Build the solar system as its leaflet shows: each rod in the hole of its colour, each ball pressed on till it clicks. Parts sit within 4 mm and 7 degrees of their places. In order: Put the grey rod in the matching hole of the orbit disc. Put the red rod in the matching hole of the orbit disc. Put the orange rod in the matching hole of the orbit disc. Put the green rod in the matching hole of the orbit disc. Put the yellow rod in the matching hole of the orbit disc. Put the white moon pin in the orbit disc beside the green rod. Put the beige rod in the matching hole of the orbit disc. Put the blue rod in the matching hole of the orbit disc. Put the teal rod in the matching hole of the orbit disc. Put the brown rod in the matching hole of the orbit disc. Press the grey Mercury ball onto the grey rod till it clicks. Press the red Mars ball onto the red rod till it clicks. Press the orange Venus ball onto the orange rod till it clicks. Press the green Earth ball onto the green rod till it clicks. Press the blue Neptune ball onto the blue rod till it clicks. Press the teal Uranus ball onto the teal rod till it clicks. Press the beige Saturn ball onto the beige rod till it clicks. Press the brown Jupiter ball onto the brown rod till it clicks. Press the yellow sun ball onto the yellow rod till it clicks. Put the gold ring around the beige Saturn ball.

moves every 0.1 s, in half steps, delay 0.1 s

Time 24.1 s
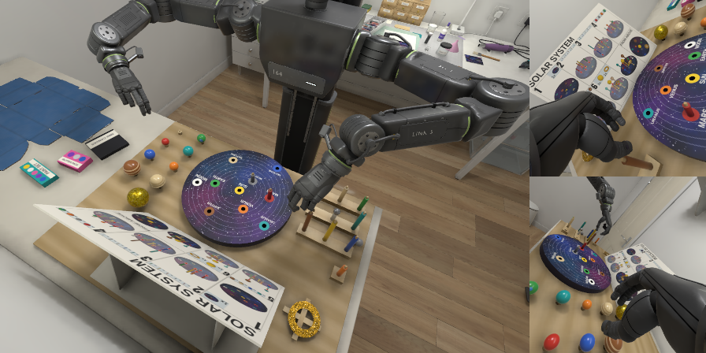C552 R418618400519595474555467423031t513518604i520560605m505561605r492534555l482533550e418582498 L530624327498600499582502558023t512478605i519443605m505443606r492467556l482467550e623572358

L587494394498484499500
L585500398498484499500
L578524408498486499500
L565550423498488499500
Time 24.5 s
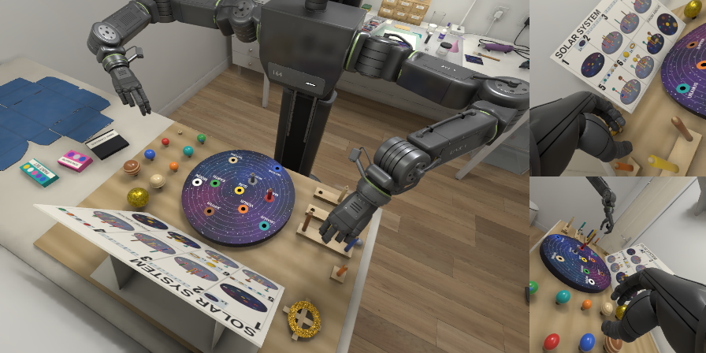C552 R418618400519595474555467423031t513518604i520560605m505561605r492534555l482533550e418583498 L545623308498600499576502565023t512478605i519443605m505443606r492467556l482467550e628573361

L544568451
L522568475e494514495
L507548495
hold
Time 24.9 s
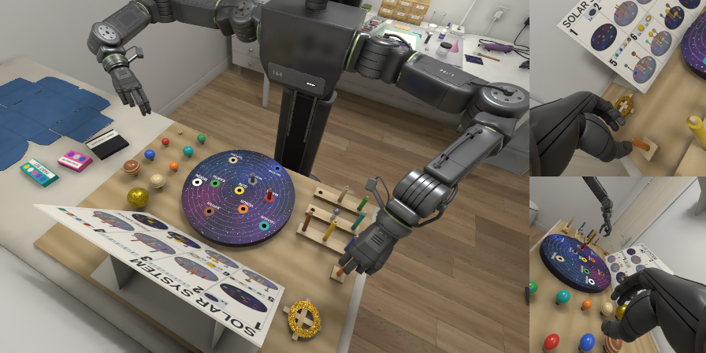C552 R418618400519595474555468423031t513518604i520560605m505561605r492534555l482533550e418583498 L554633297498600499572502569023t512478605i519443605m505443606r492467556l482467550e628577361

hold
hold
hold
L500520500
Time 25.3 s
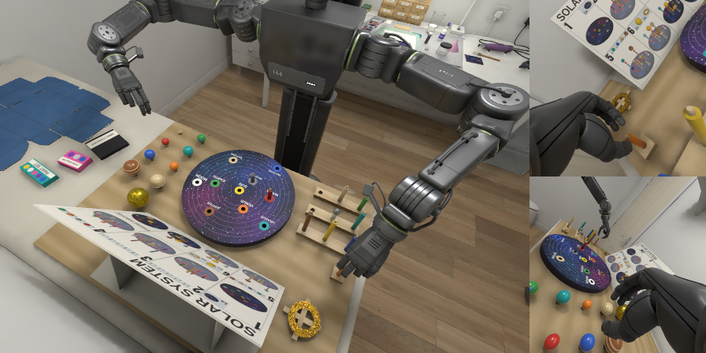C552 R418618400519595474555468423031t513518604i520560605m505561605r492534555l482533550e418582498 L554636297498600499572502569023t512478605i519443605m505443606r492467556l482467550e628577361

L499538502
L499548502
L499540502
L501526503
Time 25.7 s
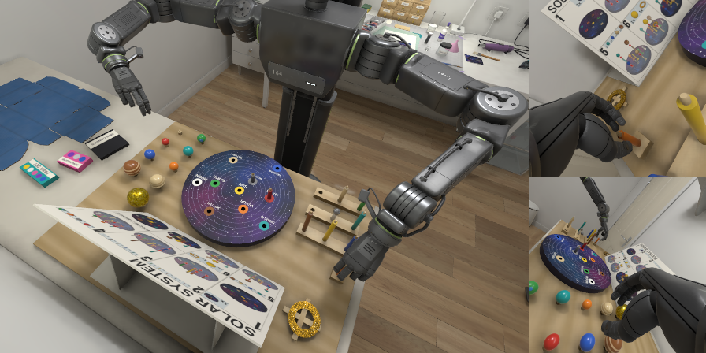C552 R418618400519595474555468423031t513518604i520560605m505561605r492534555l482533550e418582498 L553642297498600499572502569023t512478605i519443605m505443606r492467556l482467550e627579360

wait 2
L502498501
hold
Lt501493500i498506500m498505500
Lt501491500m498508500
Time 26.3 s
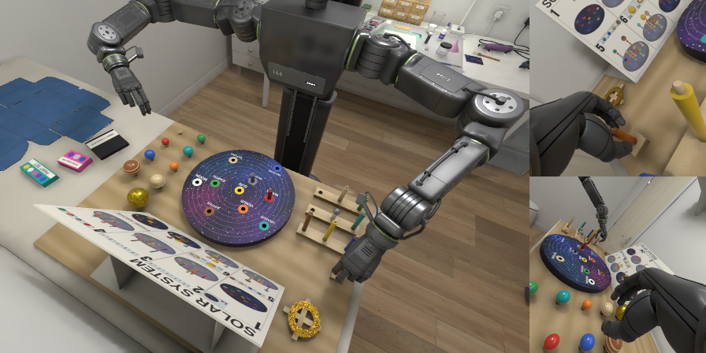C552 R418618400519595474555468423031t513518604i520560605m505561605r492534555l482533550e418582498 L553644297498600498572502569023t512478605i519443605m505443606r492467556l482467550e626580360

Li499507500m499509500
Li500505500
Lt500499500
Lt500498500m500503499
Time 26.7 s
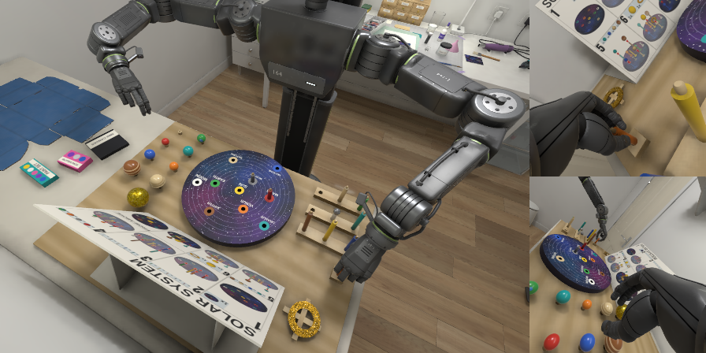C552 R418618400519595474555468423031t513518604i520560605m505561605r492534555l482533550e418582498 L553644297498600498572502569007t513470605i518450606m503451606r492467556l482467550e626580360

Lt500497499m500504498
Lt499495498i500502499m500504496
Lt499494497i499503499
Lt499493497i499503499
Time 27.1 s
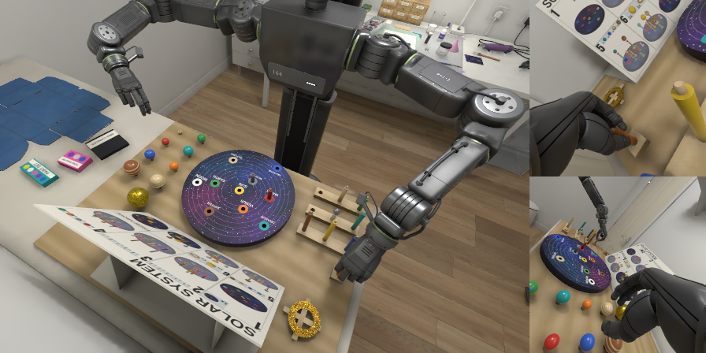C552 R418618400519595474555468423031t513518604i520560605m505561605r492534555l482533550e418582498 L553644297498600498572502569006t513470605i518452605m503452605r492467556l482467550e626580360

Li499503499
hold
hold
L501482503
L501464503
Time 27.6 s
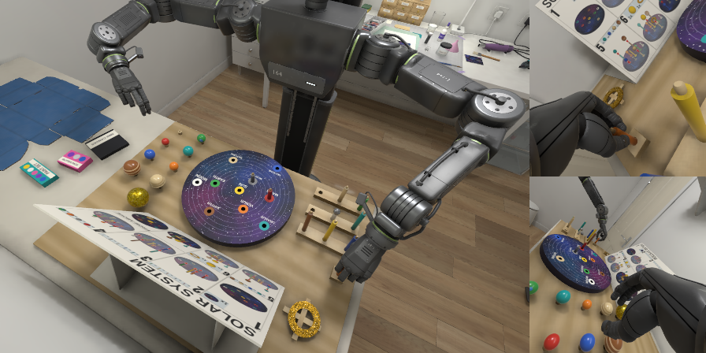C552 R418618400519595474555468423031t513518604i520560605m505561605r492534555l482533550e418582498 L553644297498600498572502569005t513470604i517452605m503452604r492467556l482467550e626580360

L501444503
L494436508
L464444526500502500500e489476494
L430460551500506500500
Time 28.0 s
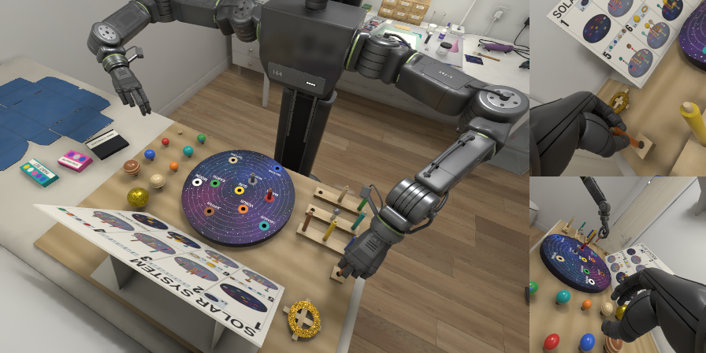C552 R418618400519595474555468423031t513518604i520560605m505561605r492534555l482533550e418582498 L553637297498600498572502569005t513470604i517452605m503452604r492467556l482467550e628578360

L406478568500508500500
L395492576500510500500
L393498579502510501500
L392500581502510501500e434486467
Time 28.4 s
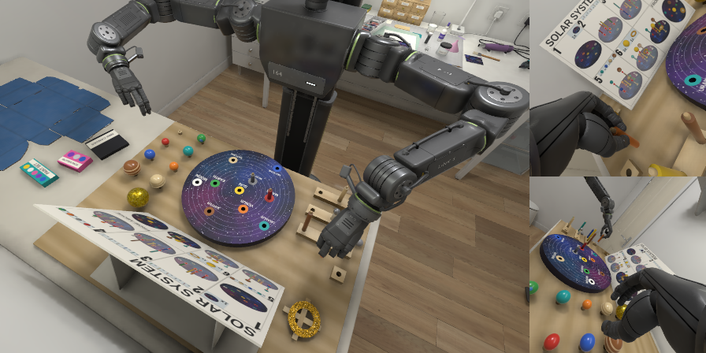C552 R418618400519595474555468423031t513518604i520560605m505561605r492534555l482533550e418582498 L539631307499600498575502566005t513470604i517452605m503452604r492467556l482467550e623575358

L392500581502508501500
L393500579500508500500
L393500579500510500500
L393500579499510502500e407492474
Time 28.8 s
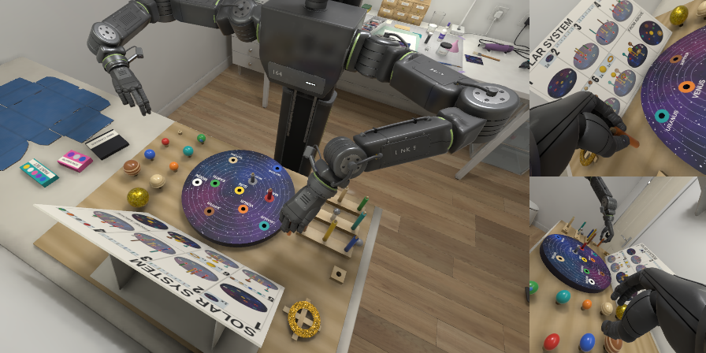C552 R418618400519595474556468423031t513518604i520560605m505561605r492534555l482533550e418582498 L520632321499600499578502562005t513470604i517452605m503452604r492467556l482467550e611573352

L393500579499510502500
L398500575499508502500
L418510561502506501500
L444520543502504501500
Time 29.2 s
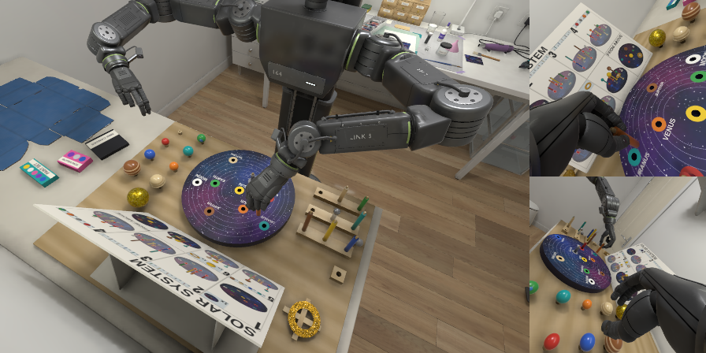C552 R418618400519595474555468423031t513518604i520560605m505561605r492534555l482533550e418582498 L500632334499600498582502558005t513470604i517452605m503452604r492467556l482467550e594571348

L472518524
L492510511499502502500
hold
hold
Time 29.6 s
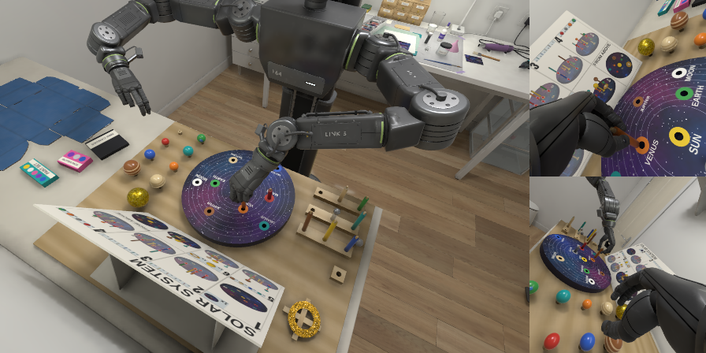C552 R418618400519595474555468423031t513518604i520560605m505561605r492534555l482533550e418582498 L493635340499600499583502556005t513470604i517452605m503452604r492467556l482467550e587573347

hold
L500510500
L499518502
L499522502
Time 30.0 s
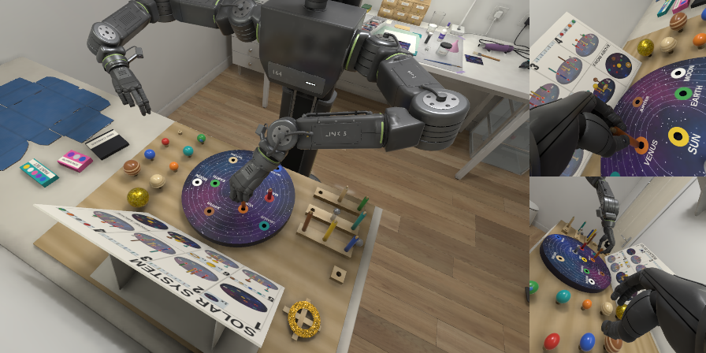C552 R418618400519595474555467423031t513518604i520560605m505561605r492534555l482533550e418582498 L493635340498600499583502556005t513470604i517452605m503452604r492467556l482467550e587574347

L501520503
L504520500
L505520498e496506500
L506522497
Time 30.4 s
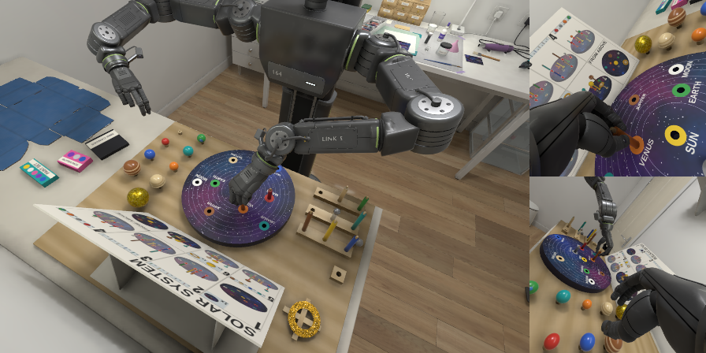C552 R418618400519595474555467423031t513518604i520560605m505561605r492534555l482533550e418582498 L492639340498600499583502556005t513470604i517452605m503452604r492467556l482467550e586576347

L506520497
L505514498
hold
R504498502
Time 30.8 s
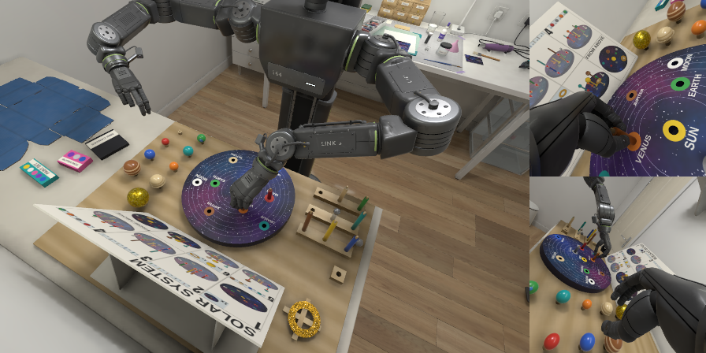C552 R418618400519595474555467423031t513518604i520560605m505561605r492534555l482533550e418583498 L493643340498600499583502556005t513470604i517452605m503452604r492467556l482467550e586577347

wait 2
Lt499500500i501500500m500500501
L502500501i501500500
Lt500501500i500499500m500499500
L502494501i499499500m500499499
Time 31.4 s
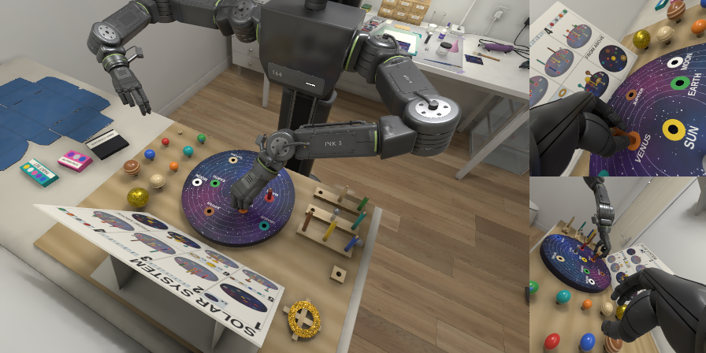C552 R418618400519595474555467423031t513518604i520560605m505561605r492534555l482533550e418583498 L493643340498600499583502556007t513471604i518452605m503451605r492467556l482467550e586578347

L502474501t500501500i499498500m500498499
L504448502t500502500i499497500m500498500
L504422502t500505500i500493500m500495500
L511410501t500506500i501494500m501495501e517446507
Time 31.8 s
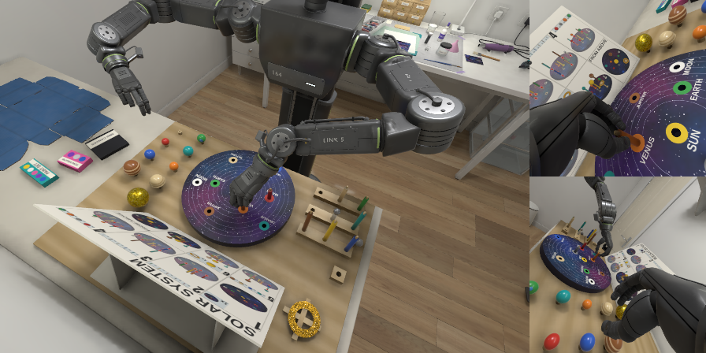C552 R418618400519595474555467423031t513518604i520560605m505561605r492534555l482533550e418583498 L493638340498600499583502556011t513472604i517449605m503449604r492467556l482467550e586576347

L541418503500504500500i502495500m502495501e545452510
L580436503500506500500i502498500
L614466506500508500500i502499500
L631490508502510501500
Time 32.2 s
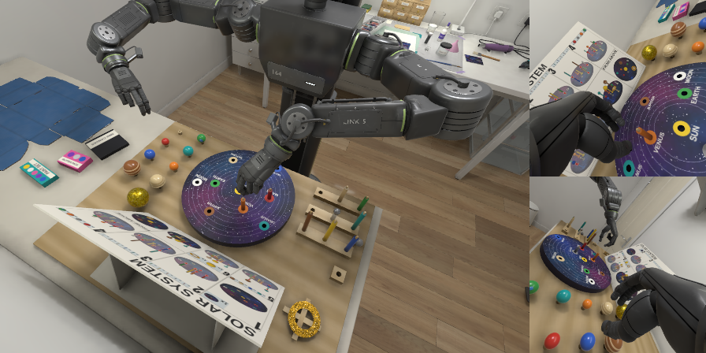C552 R418618400519595474555467423031t513518604i520560605m505561605r492534555l482533550e418582498 L501625340498600498584503554022t512478604i519443605m505444605r492467556l482467550e594568348

L638506509503510499500
L638512509501512498500
L639514507501512498500e629526568
L639514507501512498500e629528581
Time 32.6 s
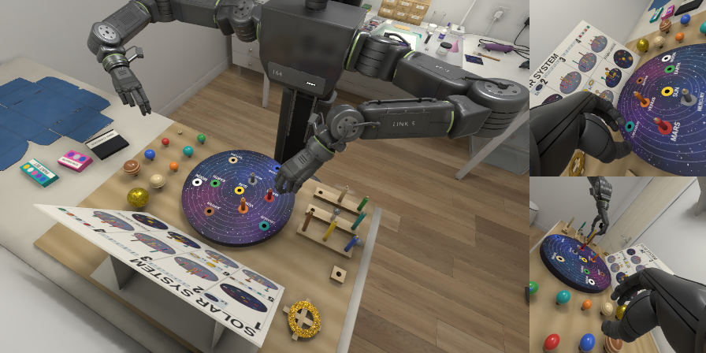C552 R418618400519595474555467423031t513518604i520560605m505561605r492534555l482533550e418582498 L524625341498600499587503549022t512478604i520443605m505443605r492467556l482467550e618571355

L639512507501510498500t500501500
L638512509501510498500
L639512510501510498500
L638512509501510498500
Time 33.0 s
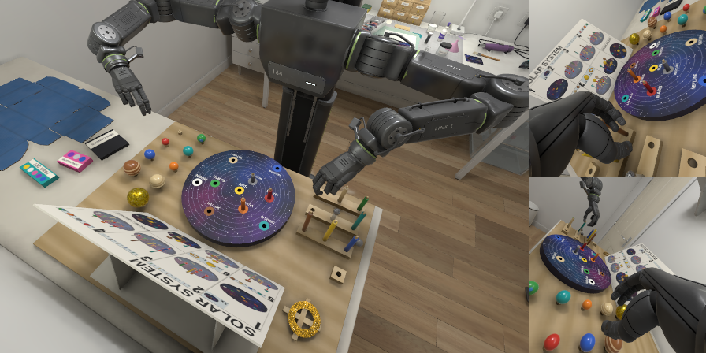C552 R418618400519595474555467423031t513518604i520560605m505561605r492534555l482533550e418582498 L548627342498600499590503543023t512478604i520443605m505443605r492467556l482467550e640577371

L638512509501510498500
L631516508501510498500
L605526507501508498500e537540589
L572534504501506498500e521528559
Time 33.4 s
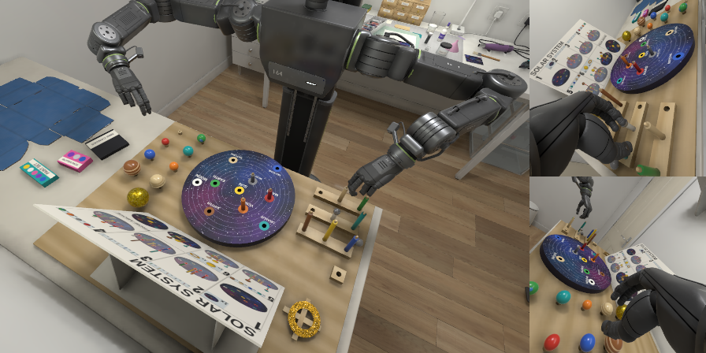C552 R419618400519595474555467423031t513518604i520560605m505561605r492534555l482533550e418582498 L571629344497600499593503538023t512479604i520443605m505443605r492467556l482467550e654585392

L539528503e507514526
hold
hold
hold
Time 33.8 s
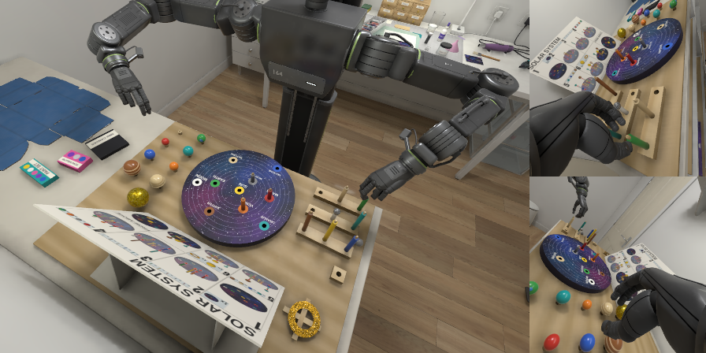C552 R418618400519595474555468423031t513518604i520560605m505561605r492534555l482533550e417583498 L578634344498600499593502536023t512479604i520443605m505443605r492467556l482467550e656589400

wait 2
L499520502
L498538504
L498548504
L501542503
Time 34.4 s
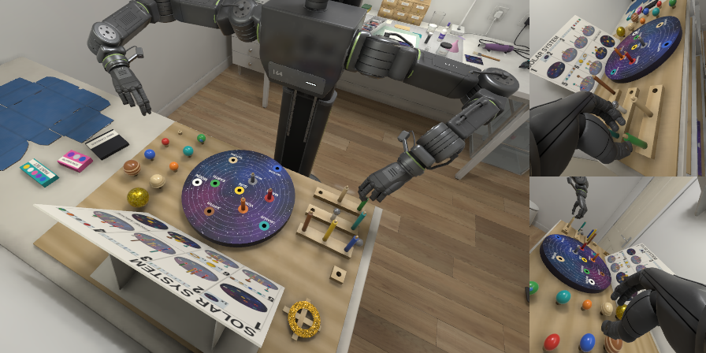C552 R418618400519595474555468423031t513518604i520560605m505561605r492534555l482533550e417583498 L578637344498600499593502536023t512479604i520443605m505443605r492467556l482467550e656588399

L501526503
L502512501
hold
hold
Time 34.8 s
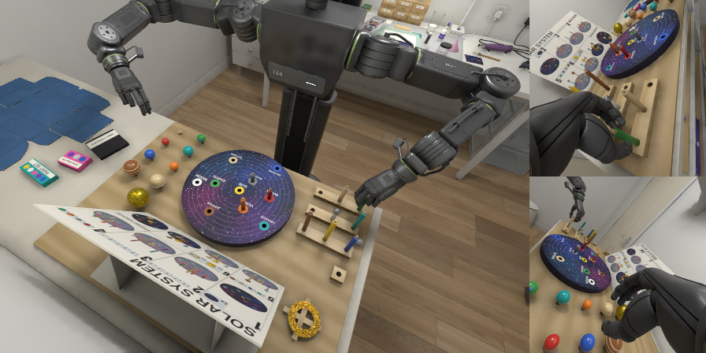C552 R418618400519595474555468423031t513518604i520560605m505561605r492534555l482533550e417583498 L578642344498600499593502536023t512479604i520443605m505443605r492467556l482467550e656588399

hold
Lt501491500i498506500m498507500
hold
Li499507500m499508500
Li500505500m500504500
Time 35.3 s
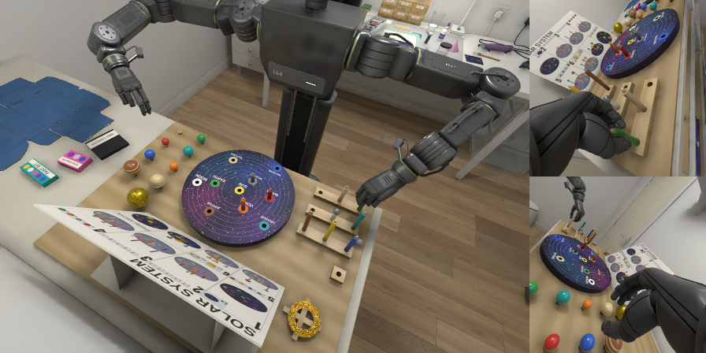C552 R418618400519595474555468423031t513518604i520560605m505561605r492534555l482533550e417583498 L578642344498600499593502536010t513472604i518448605m503449605r492467556l482467550e656588399

hold
Lt500497501m500503500
Lt499496501
Lt499495500m501504499
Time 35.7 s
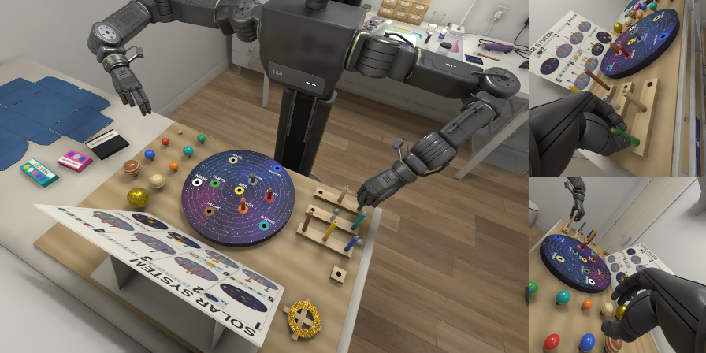C552 R418618400519595474555468423031t513518604i520560605m505561605r492534555l482533550e417583498 L578642344498600499593502536007t513471605i518452606m503452606r492467556l482467550e656588399

Lt499494498
Lt499493497m501504498
Lt498497497i499502499m500504496
hold
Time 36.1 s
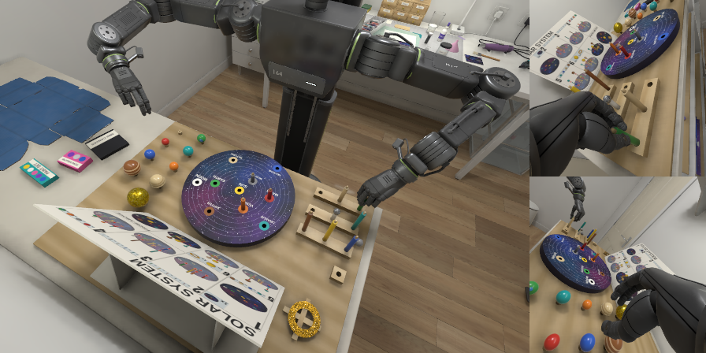C552 R418618400519595474555468423031t513518604i520560605m505561605r492534555l482533550e417583498 L578642344498600499593502536005t513470605i518451606m504452606r492467556l482467550e656588399

hold
L501482503
L501466503
L501448503
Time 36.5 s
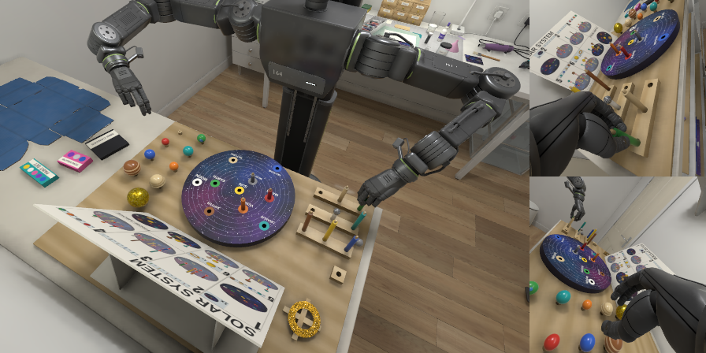C552 R418618400519595474555468423031t513518604i520560605m505561605r492534555l482533550e417583498 L578641344498600499593502536006t512471604i517453605m504452604r492467556l482467550e656588399

L502434501
L502412501e498504499
L497394501e495502488
L478388504500502500500
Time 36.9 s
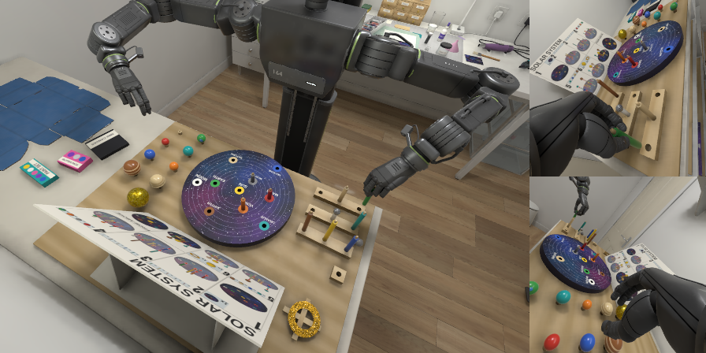C552 R418618400519595474555468423031t513518604i520560605m505561605r492534555l482533550e417583498 L578628344498600499593502536006t512471604i517453605m504453604r492467556l482467550e657588400

L452398509
L419434516502504501500
L392472520502504501500
L378500522502506501500
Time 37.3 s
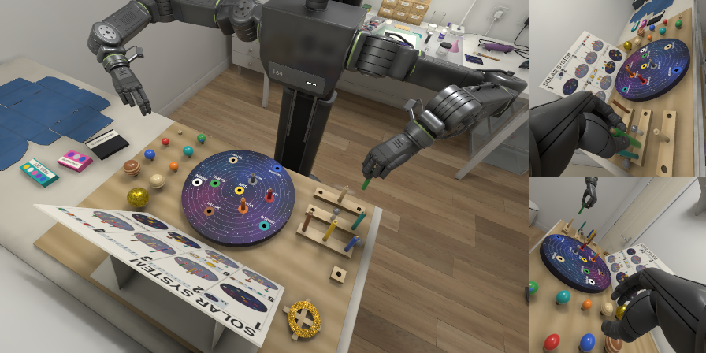C552 R418618400519595474555468423031t513518604i520560605m505561605r492534555l482533550e417583498 L568613346498600499594502534006t512471604i517453605m504453604r492467556l482467550e654585392

L373510522499506502500
L373516524499506502500
L374516524499506502500e411452403
L374516524499506502500
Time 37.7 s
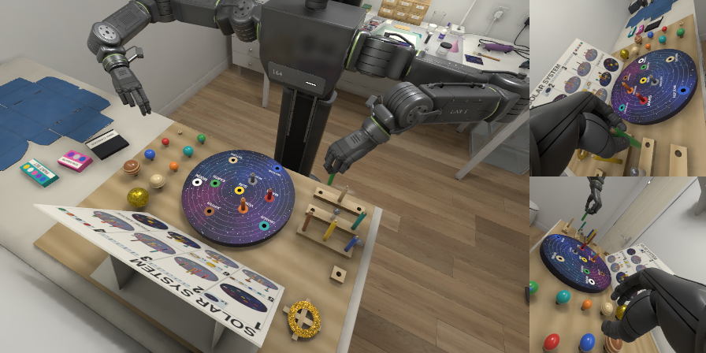C552 R418618400519595474556468423031t513518604i520560605m505561605r492534555l482533550e417582498 L546615349499600500595501531006t512471604i517453605m504453604r492467556l482467550e643577375

L374516524
L373518524499506502500
L373518524
L373518524501506503500e370476441
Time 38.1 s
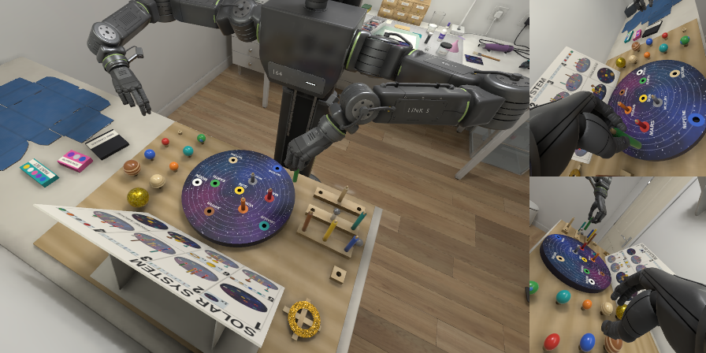C552 R418618400519595474556468423031t513518604i520560605m505561605r492534555l482533550e418582498 L524618353500600500596501528006t512471604i517453605m504453604r492467556l482467550e624569359

L373518524500506504500
L373516522498506504500
L375516523498506504500
L375516523
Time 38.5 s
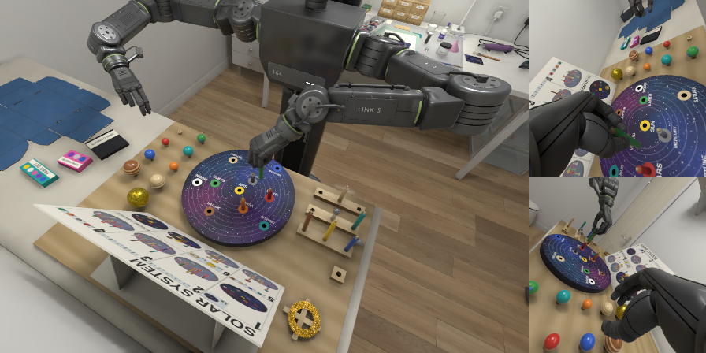C552 R418618400519595474555468423031t513518604i520560605m505561605r492534555l482533550e418582498 L501621356499600500597501525006t512471604i517453605m504453604r492467556l482467550e601566350

L375520523499504502500e369506492
L379526520499504502500e373512501
L390534519499504502500e385520508
L423548514e418534507
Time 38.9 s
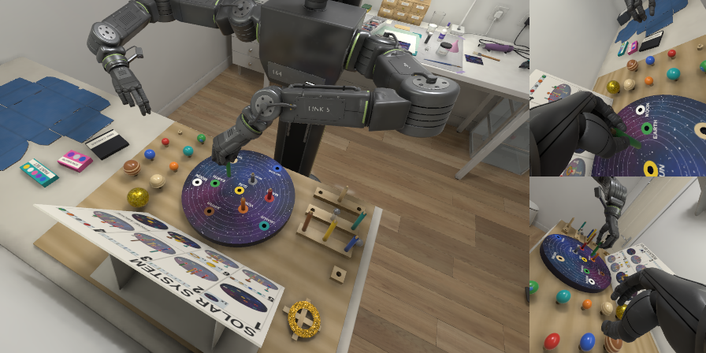C552 R418618400519595474555468423031t513518604i520560605m505561605r492534555l482533550e418582498 L479624360499600500597501522006t512471604i517453605m504453604r492467556l482467550e578567348

L457554509498502504500e451536504
L485542503e479526501
hold
hold
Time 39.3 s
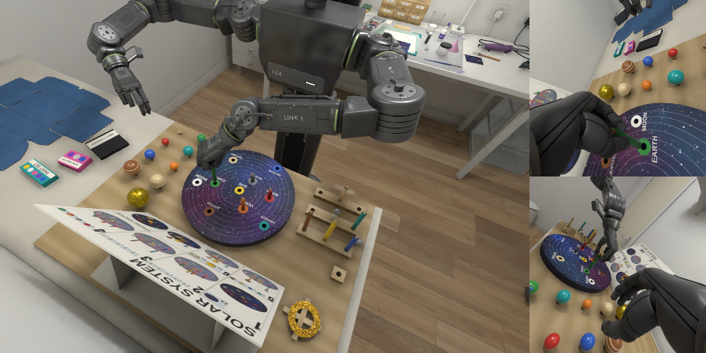C552 R418618400519595474555468423031t513518604i520560605m505561605r492534555l482533550e418582498 L471633362499600500598501521006t512471604i517453605m504453604r492467556l482467550e567572349

hold
hold
L502510501
L501518503
